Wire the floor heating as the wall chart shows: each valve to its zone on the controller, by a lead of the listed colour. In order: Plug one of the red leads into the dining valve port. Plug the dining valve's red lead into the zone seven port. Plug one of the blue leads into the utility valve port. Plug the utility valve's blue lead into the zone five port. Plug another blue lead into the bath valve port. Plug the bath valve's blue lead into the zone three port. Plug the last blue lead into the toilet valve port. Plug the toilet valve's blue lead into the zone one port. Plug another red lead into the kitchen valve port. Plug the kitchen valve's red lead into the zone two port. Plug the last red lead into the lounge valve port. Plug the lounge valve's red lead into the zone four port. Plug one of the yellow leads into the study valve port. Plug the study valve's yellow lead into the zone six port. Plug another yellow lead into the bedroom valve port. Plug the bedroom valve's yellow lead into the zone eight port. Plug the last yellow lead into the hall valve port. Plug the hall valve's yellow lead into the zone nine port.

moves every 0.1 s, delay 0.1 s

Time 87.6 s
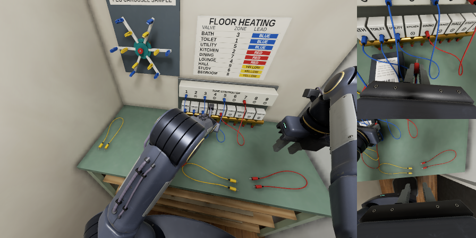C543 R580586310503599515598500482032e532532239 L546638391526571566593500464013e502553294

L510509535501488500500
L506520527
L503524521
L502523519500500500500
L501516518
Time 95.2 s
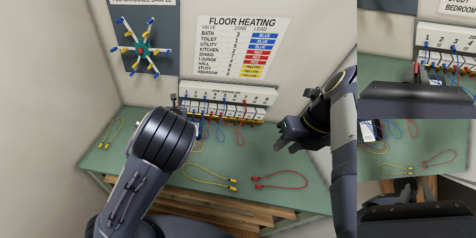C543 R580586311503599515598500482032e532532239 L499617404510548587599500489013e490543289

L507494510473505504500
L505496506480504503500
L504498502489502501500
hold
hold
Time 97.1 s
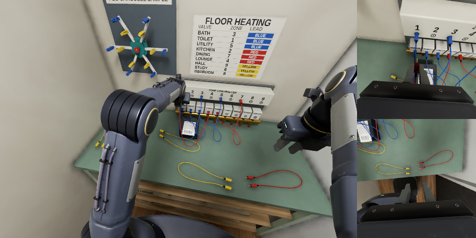C543 R581585310503599515598500482032e531532239 L503615408511580559598499482013e474544303

B499471500
hold
hold
hold
hold
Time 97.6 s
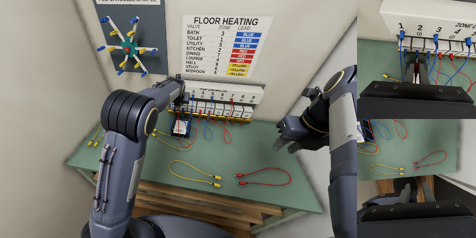C543 R580585310503599514598500482032e532532239 L502615409511580559598500483013e476544302

hold
hold
hold
hold
L502502512
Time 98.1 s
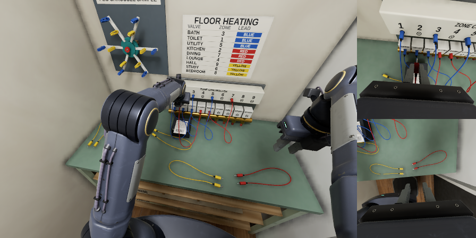C543 R580586310503599515598500482032e532532239 L503615409511580559598500482013e476544302

L505504525
L506507532
L506507531501500500500
L504506527
L504504522
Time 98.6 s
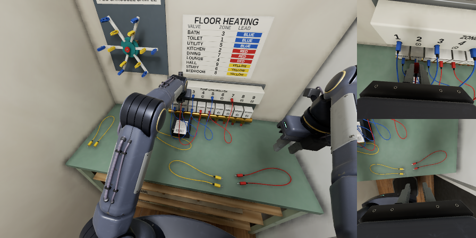C543 R580586310503599515598500482032e532532239 L505618422510580559598500483013e478552312

L503502516
L502500511
L501499506
hold
hold
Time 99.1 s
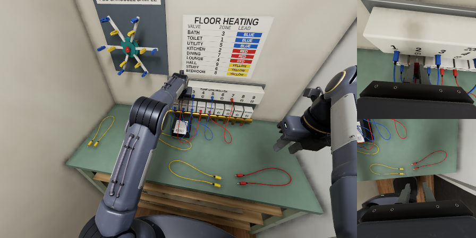C543 R580586310503599515598500482032e532532239 L507619429510580559598500483013e480560320

hold
hold
hold
L500498499
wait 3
L500498503498500500500
L501498506497500501500
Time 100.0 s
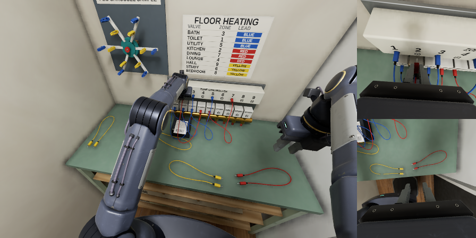C543 R580586310503599515598500482032e532532239 L507619429511580559598500483013e480560320

L501499507
L501499508
L502498509
L502499509
L501498510
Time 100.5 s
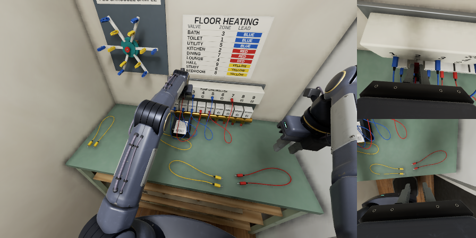C543 R580586310503599515598500482032e532532239 L508619434510582557598500483013e480566325

L501498510
hold
hold
L500498500
L499498497
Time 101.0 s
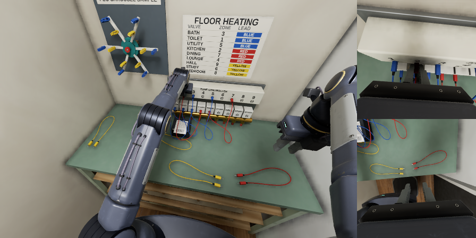C543 R580586310503599515598500482032e532532239 L508619437510582556598500483013e481572329

L499498496
L499498496
hold
hold
L499498496499500500520
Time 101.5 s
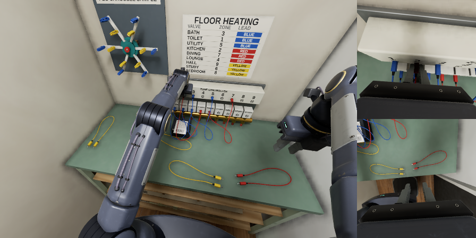C543 R580586310503599515598500482032e532532238 L508619436510581558598500483013e480569326

hold
hold
hold
hold
hold
L499494495
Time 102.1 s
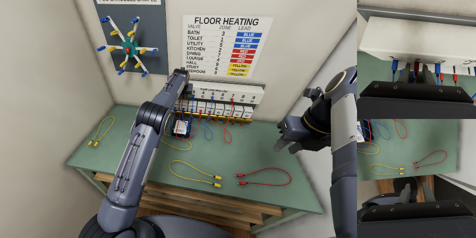C543 R580586310503599515598500482032e532532239 L508618435510582557598500483033e480568326

L497483487
L493472476
L488466465498500500500
L482468456496500501500
L475474449494500501500
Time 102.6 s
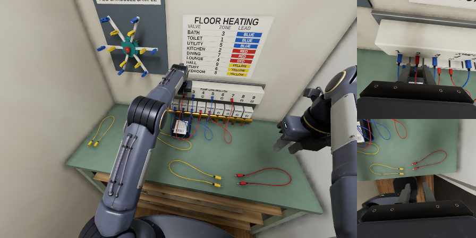C543 R580586310503599515598500482032e532532239 L505609426510582556598500483033e478557318

L470482445493500501500
L467487443492500502500
L467489443491500502500
L466488441491499502500e472477460
L465488441491499502500e469481460
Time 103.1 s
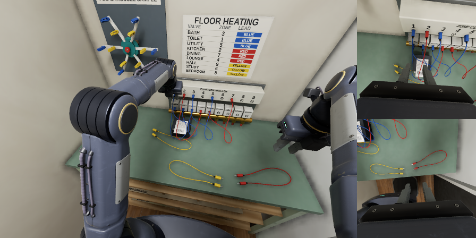C543 R580586310503599514598500482032e532532239 L490599398508588546598500482033e464538296

L466488442491500502500e465486462
L465488441490500502500
L466488442491500502500
L466488442491500502500
L466487442491500502500
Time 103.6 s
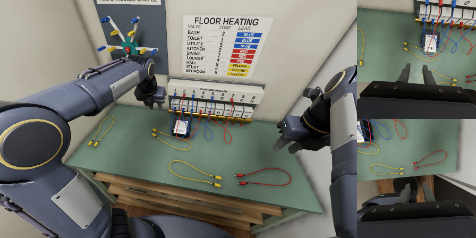C543 R580586310503599514598500482032e532532239 L473593368506594532598500482033e444531275

L466487443491499502500
L467487444491499502500
L472489451492500502500
L478491462494500502500
L486493475496500501500
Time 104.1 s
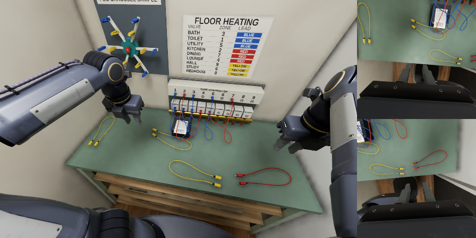C543 R580586311503599514598500482032e533532239 L456587340504598519598500482033e417538261

L494496488
hold
hold
hold
hold
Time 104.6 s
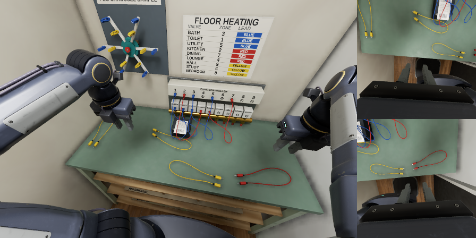C543 R580586311503599515598500482032e532532239 L453586333503599515598500482033e411541258

B500495500
B501483500
B503469501
B504459501
B504459501
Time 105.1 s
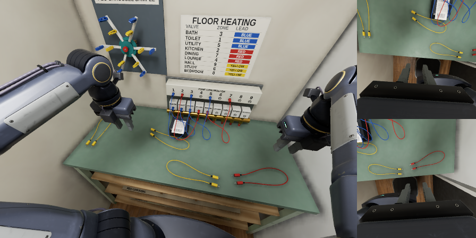C543 R581585310503599515598500482032e534532239 L453586333503599515598499482033e413541258

B503468500
L497500499 B501486500
hold
hold
hold
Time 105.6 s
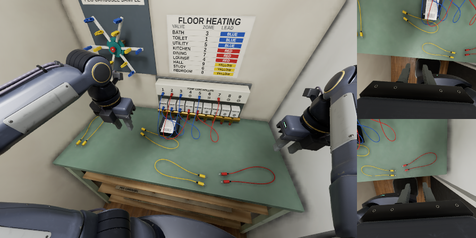C543 R580586311502599515598500482032e532532239 L452586333503599515598500483033e411541258

hold
hold
hold
hold
R502510502501493500500
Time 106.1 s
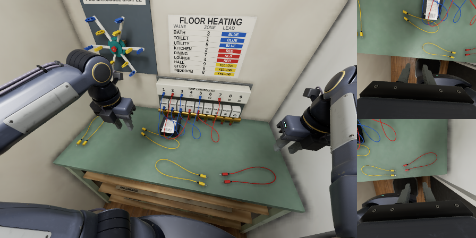C543 R580586311503599515598500482032e532532239 L452586333503599515598500482033e411541258

R504521505503486500500
R503532512505479500500
R499538519506473500500
R495543522507469501500
R493544521507468501500
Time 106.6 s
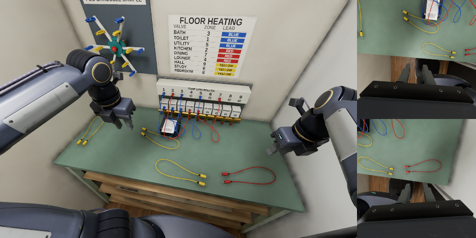C543 R581598316497598520599500511032e543530238 L452586333503599515598500482033e411541258

R492538516506472501500
R492532511505476502500e557505502
R492528508504479502500e567512499
R493523506504482502500e584524495
R494519505504485502500e578529497
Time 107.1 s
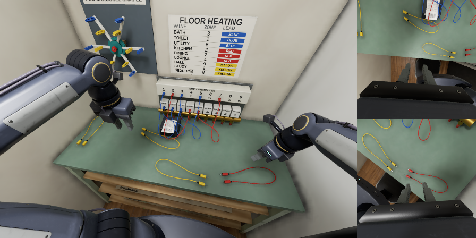C543 R576618324483595524582501557032e574531239 L452586333503599515598500482033e411541258

R493519504503486502500
R493520503502486502500
R492522502502483503500
R489531500503477504500
R488539497504471505500
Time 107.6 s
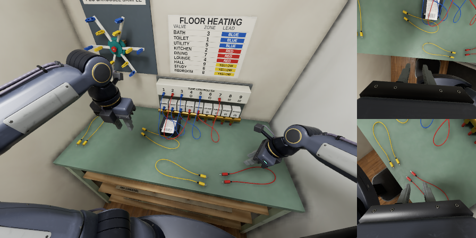C543 R573629326472593522563500578032e605546242 L452586333503599515598500482033e411541258

R488541494504469506500
R488542492502470506500
R490542490501472505500
R502500499500500500500
hold
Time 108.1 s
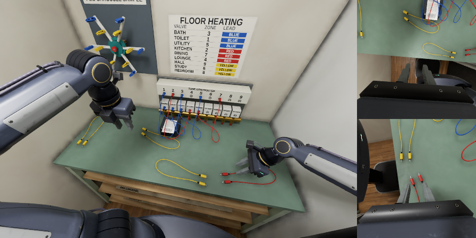C543 R568645325457590511526500597032e623565251 L452586333503599515598500482033e411541258

R500500499 L501499499
hold
hold
hold
B500505500
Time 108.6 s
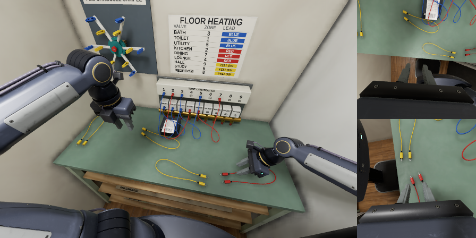C543 R568646324457590511525500597032e623565251 L453586333503599515598500482033e412541258

B500518500
B500534499
B499547499
B499555499
B499555499
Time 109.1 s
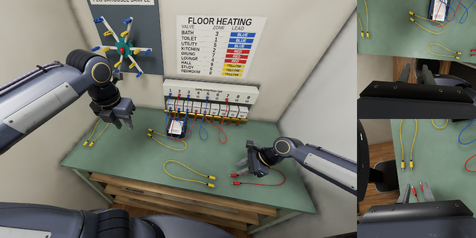C543 R567646324457590511525500597032e625565251 L452586333503599515598500483033e413541258

B500548499
B500537499
B500521500
hold
hold
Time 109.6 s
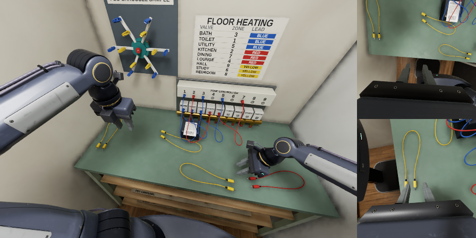C543 R569646324458590511525500597032e624565250 L453586333503599515598499482033e413541258

hold
L498500499
hold
hold
hold
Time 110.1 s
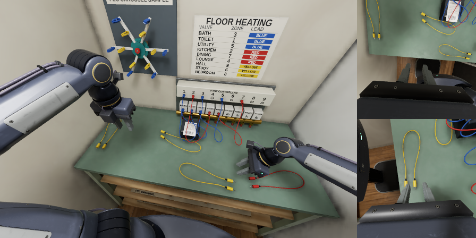C543 R568646324457590511525500597032e622565251 L452586333503599515598500482033e411541258

hold
R500499499
R501498499
R503496500501501499500
R506493500502501499500
R508491500503501498500
R510490501503502498500e499497489
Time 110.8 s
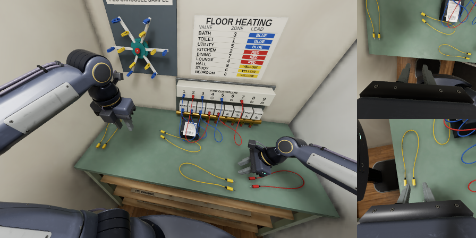C543 R570644325458590513526498596032e622564249 L453586333503599515598500482033e411541258

R511489501504502498500e498497488
R513487501504502497500e497495486
R515484500504502496500e495493485
R516483499504503496500e493492484
R517482499505503495500e492491482
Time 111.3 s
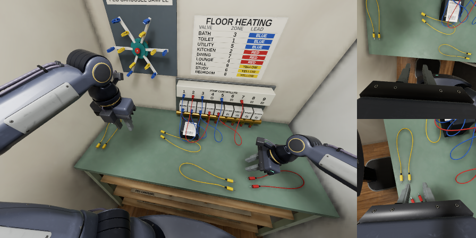C543 R577637326464591521530490595032e620561243 L453586333503599515598500482033e411541258

R517481498505502494500
R518480497504502493500
R519480497504503493500
R519478496504503492500
R518478495503502491500
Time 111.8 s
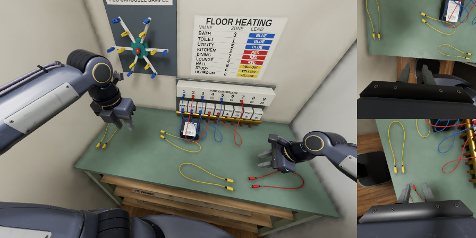C543 R587627325476592530533479592032e614555233 L453586333503599515598500482033e411541258

R517478494503501490500
R515480495502501490500e480486488
R514480494501501490500e476483491
R512481494500501489500e475483494
R510483494499500489500e475483497
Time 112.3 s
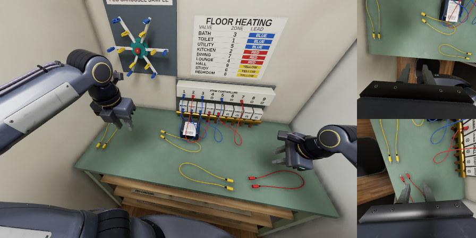C543 R595616322493594534530470590032e604548226 L453586333503599515598500482033e411541258

R508486495498499489500e475484501
R507488496496499489500e475484505
R505492497495499489500e476485509
R503496499494498490500e478486513
R501499499493497491500e479487517
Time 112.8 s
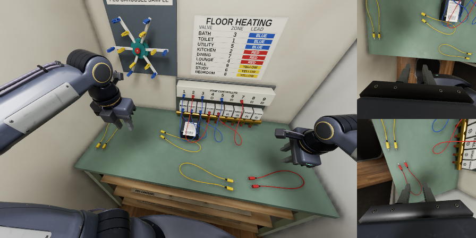C543 R599610320512595528522470593032e591539226 L453586333503599515598500482033e411541258

R500503500491497492500
R500507500490496494500
R499511502490495495500
R498515501490496496500e491496526
R497519501489496498500e496499528
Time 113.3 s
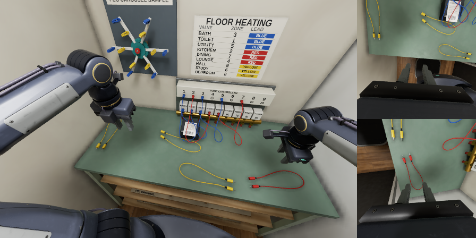C543 R599614321523597513512484598032e582534237 L453586333503599515598500482033e411541258

R497523500488495499500e502501530
R496525500488495501500e506503530
R496525499489495503500e509505527
R496526498490495505500e512508525
R496526497491496506500e516510523
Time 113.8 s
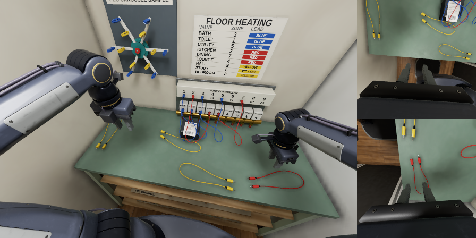C543 R597626321521598494503505600032e583535252 L453586333503599515598500482033e411541258

R495526496492496508500e520513520
R495526496492496509500e523515518
R494524495493497510500e524517515
R494523495494498511500e526518511
R494520495496498511500e526519506
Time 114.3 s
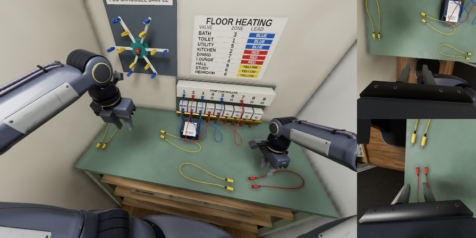C543 R595640320506598480495520598032e594542263 L453586333503599515598500482033e411541258

R494518495497498511500e527520503
R495515495498499512500e528521499
R496512496500500512500e527521496
R497510496501501512500e526521493
R498508497501501511500e524521491
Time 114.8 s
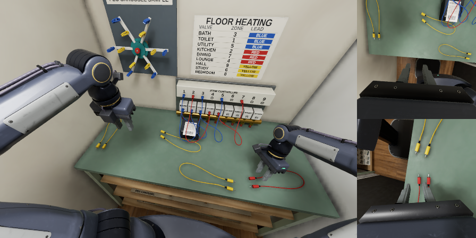C543 R592649318486596477488522597032e608553264 L452586333503599515598500482033e411541258

R499505497502501511500e523521489
R500503497503501510500e521520486
R502501498504502509500e519519484
R502500498504503509500e517519484
R503498498504503508500e515517484
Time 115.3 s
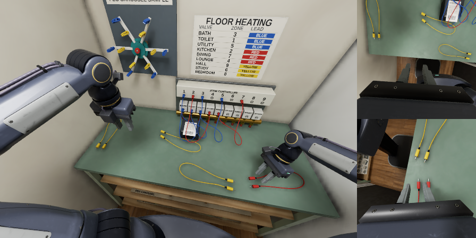C543 R592651317467593482487515598032e620563257 L452586333503599515598500482033e411541258

R504497498504502507500e513516484
R505496498504502506500e511514484
R505496498504503506500e509513485
R505496498504503505500e508511486
R504496498504502504500e507511486
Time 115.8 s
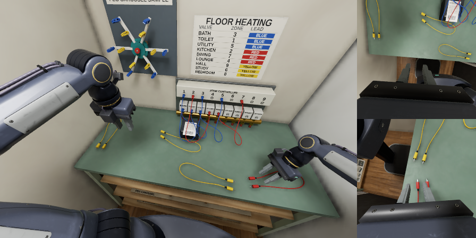C543 R595649316455589490491506599032e626571249 L452586333503599515598500482033e411541258

R504496498503502503500e505509489
R503497498502502503500e503506491
R503497498502501502500
R502497499502501501500e502504494
R501498499
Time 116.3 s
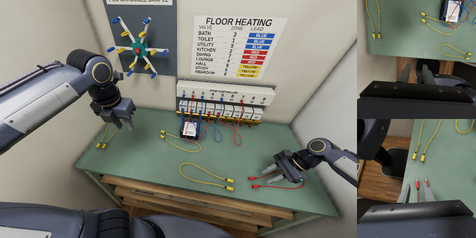C543 R597648316451587496494501600032e629575243 L452586333503599515598500482033e411541258

hold
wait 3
R499499499
R498499499
hold
hold
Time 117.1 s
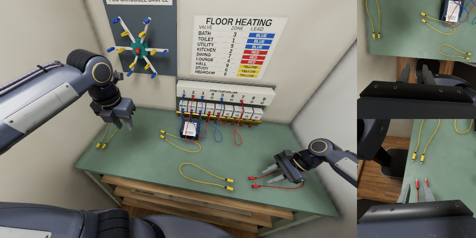C543 R597648316451587497494500600032e629576242 L452586333503599515598500482033e411541258

R499501500
R499513500500500501500
R500527499
R500533499
R499531499501500500500
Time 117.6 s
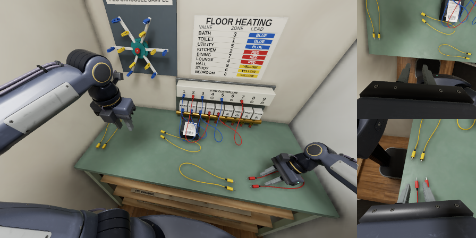C543 R597655316450586497494501600032e631579243 L452586333503599515598500482033e411541258

R499519499
hold
hold
hold
hold
R495509499
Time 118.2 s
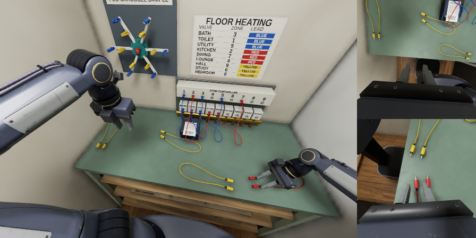C543 R597662316450586497494500600032e632584244 L452586333503599515598500482033e411541258

R491519498
R492524498e505515505
R497521499500499499468e505515504
R499512499
hold
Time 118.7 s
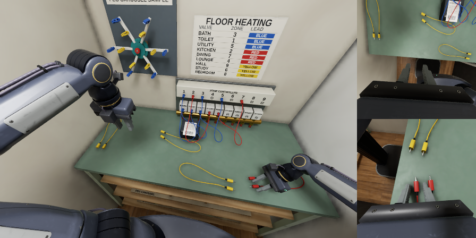C543 R594672316450586497493500600032e634589246 L452586333503599515598500482033e411541258

hold
hold
R500500499
hold
hold
R500497499500501500500
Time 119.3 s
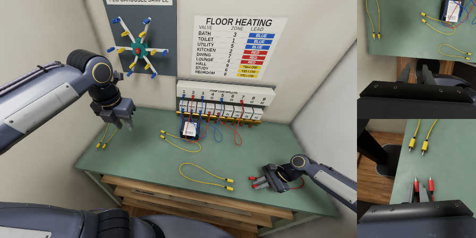C543 R594672316450587497493500600012e634590247 L452586333503599515598500482033e411541258

R502485499500503500500
R503469501500505500500
R503454506500509500500
R501447512500514500500
R497447524500520500500
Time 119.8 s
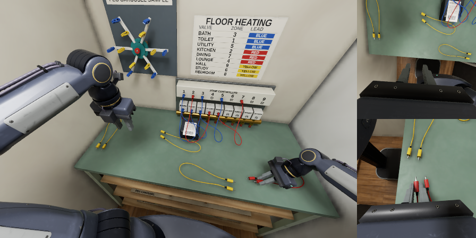C543 R596658318451587502504500600012e632582243 L452586333503599515598500482033e411541258

R492452538500526501500
R487461551500532501500e486477517
R484470559501535500500e485479524
R484475562501537500500
R486477561501537500500
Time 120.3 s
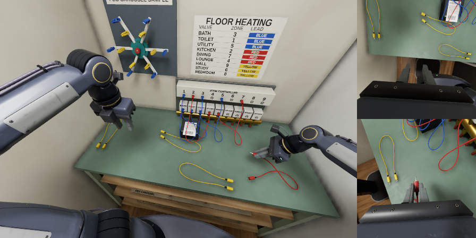C543 R590637342459587527555500583012e623566249 L452586333503599515598500482033e411541258

R487478558501537500500
R488478557501537500500
R490478555500538500500
R492479553500537500500e469488541
R493483553501536499500e468495545
